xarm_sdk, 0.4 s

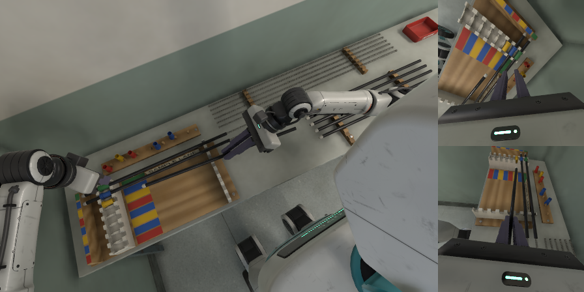R 432 45 100, 14 73 -67, 98 -19 0, 11. L 534 398 168, 20 -2 -98, 76 63 14, 20. Base. Camera 201 147 775, 37 -13 -92, -50 -86 -8
right.set_servo_cartesian([432.2, 44.7, 100.1, -180.0, -47.7, 79.3])
right.set_gripper_position(71)
left.set_servo_cartesian([534.2, 398.1, 168.4, 172.0, 8.0, 128.5])
left.set_gripper_position(133)
base.move(0.0, 0.0, 0.0)

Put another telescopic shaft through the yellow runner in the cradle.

right.set_servo_cartesian([437.7, 104.5, 92.4, -180.1, -47.4, 78.7])
right.set_gripper_position(0)
left.set_servo_cartesian([534.2, 398.1, 168.5, 172.0, 8.1, 128.5])
